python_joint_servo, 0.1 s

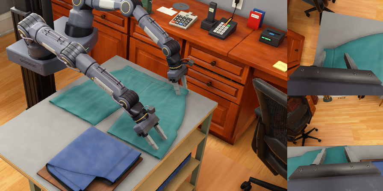R joints 13 83 7 23 -24 23 -5, 851 -315 46, 74 -3 -67, -4 -100 0, 61. L joints -10 82 -1 31 -27 51 18, 761 75 44, 38 -1 -93, -4 -100 0, 61. Torso joints 448. Base. Camera 1320 -1353 1189, -37 69 -62, 86 51 6
right.servo_j([0.229, 1.451, 0.124, 0.398, -0.426, 0.410, -0.081])
right.gripper.move(0.061)
left.servo_j([-0.175, 1.428, -0.020, 0.536, -0.468, 0.884, 0.316])
left.gripper.move(0.061)
torso.move(0.448)
base.move(0.000, 0.000, 0.000)

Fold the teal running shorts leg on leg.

right.servo_j([0.231, 1.461, 0.129, 0.383, -0.425, 0.414, -0.088])
left.servo_j([-0.174, 1.433, -0.020, 0.532, -0.468, 0.883, 0.315])
